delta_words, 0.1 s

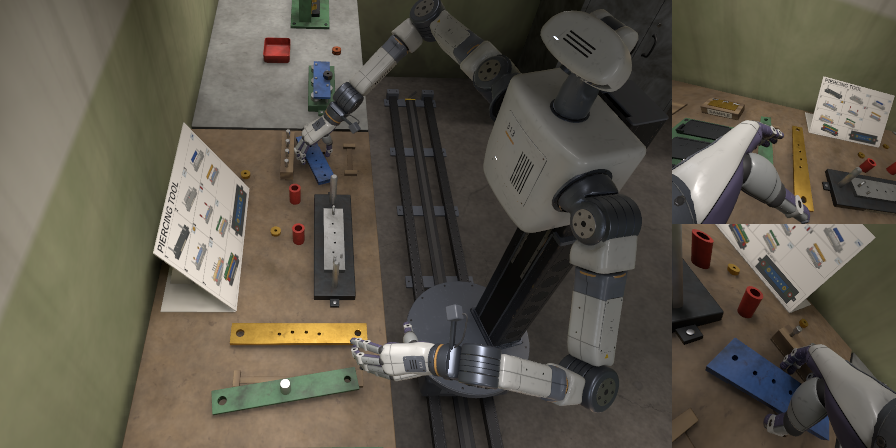R -14 1195 1198, -1 100 -1, -93 -1 -37, 69, tips 15 5 124, 24 89 125, 6 89 125, -10 40 66, -21 39 59. L 138 990 483, -28 64 72, 93 0 37, 96, tips 15 12 123, 21 -106 124, 4 -106 125, -13 -107 122, -28 -104 102. Base. Camera 1219, 3 79 61, 100 -4 0

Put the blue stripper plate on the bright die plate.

R right 0 close 24t500513500i500488500m500488500r500499500l501500499 L right 0 B500500500
